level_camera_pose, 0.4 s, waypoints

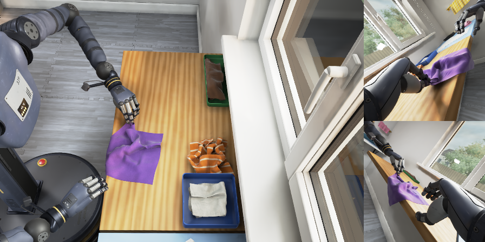R -235 1038 474, 47 71 53, 48 -70 53, 46, tips 15 16 124, 21 77 126, 4 77 125, -12 78 122, -27 80 109. L -152 1050 771, 36 77 -52, -44 63 63, 0, tips 13 -46 123, 22 -51 126, 8 -53 128, -11 -43 120, -28 -49 109. Base. Camera 1846, 4 80 59, 100 -5 0
R441759368547571553548430553046t500500500i500500500m500500500r500500500l500500500 L462762443536577448456563563000t500500500i500500500m500500500r500500500l500500500 B500500500

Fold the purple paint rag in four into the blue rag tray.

L469762444531578446461562568000t507465479i496524488m496515492
